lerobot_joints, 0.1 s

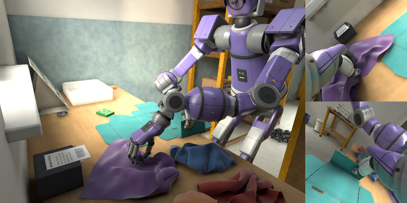R joints 56 30 -44 105 81 -64 -50, 406 25 791, -2 31 -95, -2 95 31, 0, tips 15 40 124, 21 52 125, 4 52 125, -13 52 120. L joints 78 14 -47 64 24 -60 28, 670 72 755, 1 0 -100, -99 16 -1, 16, tips 16 -36 122, 21 -65 125, 4 -68 125, -13 -64 122. Torso joints 384. Base. Camera 958 561 1155, -53 -78 -33, -83 55 2
{"right_j1.pos": 56.3, "right_j2.pos": 29.8, "right_j3.pos": -44.0, "right_j4.pos": 105.2, "right_j5.pos": 80.8, "right_j6.pos": -63.9, "right_j7.pos": -49.6, "right_grip.pos": 0, "right_thumb_x.pos": 15.3, "right_thumb_y.pos": 39.7, "right_thumb_z.pos": 123.7, "right_index_x.pos": 20.5, "right_index_y.pos": 51.8, "right_index_z.pos": 124.9, "right_middle_x.pos": 4.5, "right_middle_y.pos": 52.2, "right_middle_z.pos": 125.0, "right_ring_x.pos": -12.8, "right_ring_y.pos": 51.6, "right_ring_z.pos": 120.5, "left_j1.pos": 77.6, "left_j2.pos": 13.6, "left_j3.pos": -47.4, "left_j4.pos": 64.4, "left_j5.pos": 24.4, "left_j6.pos": -59.8, "left_j7.pos": 27.7, "left_grip.pos": 17, "left_thumb_x.pos": 15.9, "left_thumb_y.pos": -35.7, "left_thumb_z.pos": 122.0, "left_index_x.pos": 21.1, "left_index_y.pos": -65.0, "left_index_z.pos": 124.6, "left_middle_x.pos": 4.4, "left_middle_y.pos": -68.1, "left_middle_z.pos": 125.0, "left_ring_x.pos": -12.5, "left_ring_y.pos": -63.5, "left_ring_z.pos": 121.7, "t1.pos": 383.7, "forward.pos": 0.0, "left.pos": 0.0, "turn_left.pos": 0.0}

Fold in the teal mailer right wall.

{"right_j1.pos": 56.4, "right_j2.pos": 29.8, "right_j3.pos": -44.0, "right_j4.pos": 105.0, "right_j5.pos": 80.9, "right_j6.pos": -63.9, "right_j7.pos": -49.7, "right_grip.pos": 0, "right_thumb_x.pos": 17.2, "right_thumb_y.pos": 64.0, "right_thumb_z.pos": 112.7, "right_index_x.pos": 18.7, "right_index_y.pos": 29.2, "right_index_z.pos": 112.2, "right_middle_x.pos": 4.6, "right_middle_y.pos": 48.9, "right_middle_z.pos": 123.6, "right_ring_x.pos": -11.7, "right_ring_y.pos": 49.4, "right_ring_z.pos": 119.7, "left_j1.pos": 77.5, "left_j2.pos": 13.5, "left_j3.pos": -47.5, "left_j4.pos": 63.8, "left_j5.pos": 24.5, "left_j6.pos": -59.5, "left_j7.pos": 27.5, "left_grip.pos": 23, "left_thumb_x.pos": 14.8, "left_thumb_y.pos": -28.7, "left_thumb_z.pos": 124.4, "left_index_x.pos": 21.1, "left_index_y.pos": -66.2, "left_index_z.pos": 124.9, "left_middle_x.pos": 4.4, "left_middle_y.pos": -67.6, "left_middle_z.pos": 124.9, "left_ring_x.pos": -12.5, "left_ring_y.pos": -63.2, "left_ring_z.pos": 121.7, "t1.pos": 383.5, "forward.pos": -0.2, "left.pos": 0.0, "turn_left.pos": 0.0}
